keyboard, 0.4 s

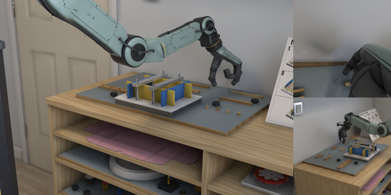R 309 443 1565, -5 100 4, 97 4 22, 41, tips 20 14 144, 20 96 142, 8 52 89, -13 48 80. Base. Camera 495, 0 31 95, 100 0 0

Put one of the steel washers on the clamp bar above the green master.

> d14 f13 s2 k2 q2 l4 x22 thumb 2 13 -8 index 3 -13 -6
